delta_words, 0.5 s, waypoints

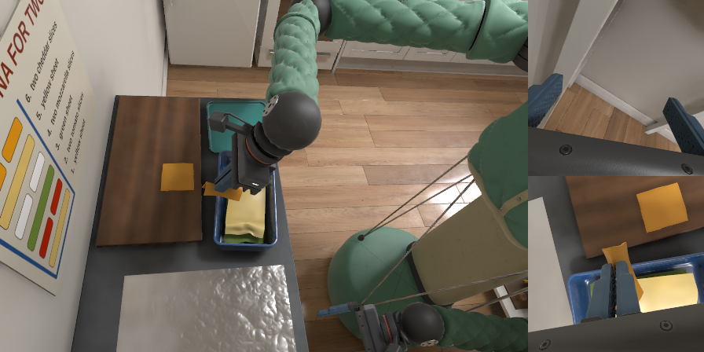R -2 542 331, -46 89 -3, -6 0 100, 4. L 277 824 99, -89 44 -12, -29 -34 90, 110. Camera 1559, 12 83 55, 99 -15 0

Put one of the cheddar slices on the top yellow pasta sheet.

R right 52 down 4 away 15 cw 2 open 2 L right 0
